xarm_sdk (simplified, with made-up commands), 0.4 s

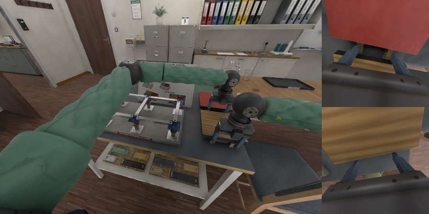R 498 -210 31, 0 0 -100, -3 -100 0, 90. L 731 -217 31, 0 0 -100, -3 -100 0, 90. Base. Camera 148 14 453, 78 17 -60, 21 -98 -1
right.set_servo_cartesian([497.6, -210.1, 30.8, -179.9, 0.0, -1.9])
right.set_gripper_position(693)
left.set_servo_cartesian([731.0, -217.3, 30.5, -179.9, -0.1, -1.6])
left.set_gripper_position(692)
base.move(0.0, 0.0, 0.0)

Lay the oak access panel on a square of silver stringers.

right.set_servo_cartesian([502.3, -210.5, 29.8, -179.9, 0.0, -1.9])
left.set_servo_cartesian([726.4, -215.7, 30.5, -179.9, -0.1, -1.6])
